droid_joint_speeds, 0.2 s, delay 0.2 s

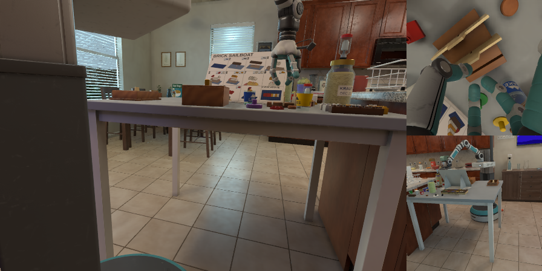R joints 1 47 87 0 47 -126, 665 -11 938, -1 0 -100, -57 82 0, 20, tips 0 -18 146, 113 -36 129, 11 15 147, -10 15 146, -113 -37 129. Torso joints 760. Base. Camera -91 -486 888, 60 77 -21, 79 -61 3

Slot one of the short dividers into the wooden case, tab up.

[0.07, 0.10, -0.16, 0.00, 0.06, -0.07, 0.87, 0.000, 0.000, 0.000, 0.000, 0.000, 0.000, 0.000, 0.000, 0.000, 0.000, 0.000, 0.000, 0.000, 0.000, 0.000, 0.000, 0.000, 0.000, 0.00]
